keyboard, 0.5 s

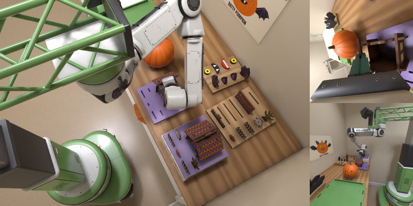R 57 933 488, -7 68 73, 31 71 -64, 5. Base. Camera 1076, 0 93 37, 100 0 0

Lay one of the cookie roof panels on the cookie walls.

> d1 f3 s3 x2
